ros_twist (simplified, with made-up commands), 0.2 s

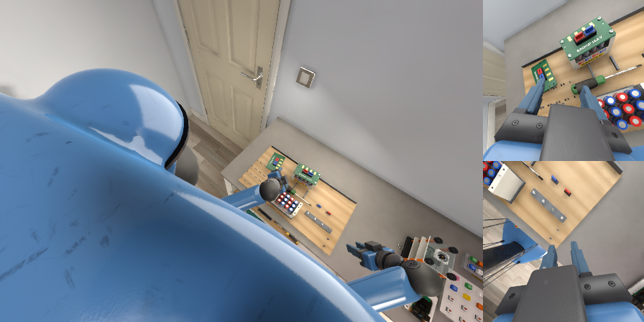R 376 -288 156, 19 25 -95, 78 -62 0, 30. L 450 97 133, 72 2 -70, -39 -82 -42, 70. Base. Camera 79 43 874, 36 32 -88, 66 -75 0

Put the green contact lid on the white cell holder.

right_twist: {linear: {x: 0.000, y: 0.000, z: 0.000}, angular: {x: 0.00, y: 0.00, z: 0.00}}
right_gripper: {position: 0.030}
left_twist: {linear: {x: 0.157, y: 0.129, z: -0.036}, angular: {x: 0.74, y: 0.73, z: -0.48}}
left_gripper: {position: 0.070}
cmd_vel: {linear: {x: 0.000, y: 0.000}, angular: {z: 0.00}}
